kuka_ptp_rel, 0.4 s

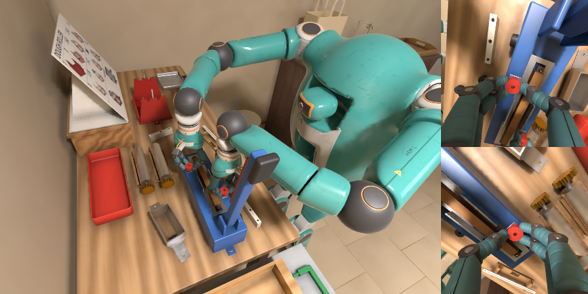R joints 86 33 -67 73 -100 90 -81, 541 -65 96, 1 -1 -100, 74 -67 1, 15, tips 0 -17 145, 12 16 147, -12 14 146. L joints 79 36 -60 91 -105 96 84, 479 64 96, 1 0 -100, 96 28 1, 15, tips 0 16 145, 12 -18 146, -12 -15 146. Torso joints 475. Base. Camera 695 435 654, -34 -66 -67, -91 40 7

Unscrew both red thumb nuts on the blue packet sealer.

R: PTP_REL {A1 1.09, A2 0.58, A3 -2.15, A4 -0.21, A5 1.81, A6 -1.57, A7 -47.41}
R: GRIP(0.9)
R: SET_index({index_x 0.0, index_y -1.1, index_z -0.9})
R: SET_middle({middle_x 0.0, middle_y -1.4, middle_z -0.9})
L: PTP_REL {A1 -3.19, A2 -1.94, A3 4.90, A4 -0.26, A5 -3.70, A6 3.84, A7 46.18}
L: GRIP(0.0)
